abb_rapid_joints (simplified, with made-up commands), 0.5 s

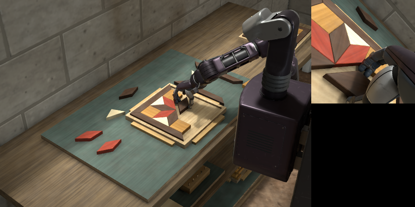R joints 76 79 -104 116 36 -49 73, 451 -338 867, 0 0 -100, 98 -19 0, 43, tips 13 10 105, 20 67 105, 5 65 104, -9 36 47, -18 35 43. Torso joints 672. Base. Camera -150 959 1924, 39 -70 -60, -88 -48 -1
MoveAbsJ [76.2,79.0,-103.7,116.0,35.8,-48.8,72.8], v10, fine, tool0;
g_MoveTo 43.4;
Set_thumb [13.2,10.1,104.5];
Set_index [20.1,67.4,105.0];
Set_middle [5.4,64.9,104.5];
Set_ring [-8.9,35.9,47.1];
Set_little [-18.4,35.1,42.8];
Set_torso [672.1];
Set_base [0.0,0.0,0.0];

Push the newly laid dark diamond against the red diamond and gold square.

MoveAbsJ [77.5,83.1,-102.4,123.8,40.1,-54.6,70.6], v80, fine, tool0;
g_MoveTo 44.6;
Set_thumb [13.2,11.0,104.5];
Set_index [19.9,67.6,104.9];
Set_middle [5.4,68.0,105.4];
Set_ring [-8.9,33.9,52.3];
Set_little [-17.5,32.1,45.9];
Set_base [0.2,0.0,0.0];
